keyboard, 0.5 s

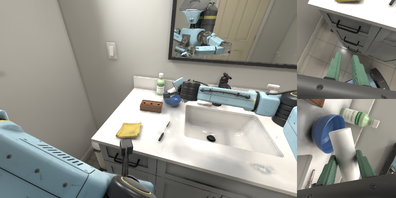R 165 324 616, 1 44 90, -48 -79 39, 40. L -68 375 173, -17 81 57, 96 26 -8, 22. Camera 469, 0 53 85, 100 0 0

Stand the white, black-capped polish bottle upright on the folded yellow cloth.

R> a67 r6 s46 i9 q13 l11 x8
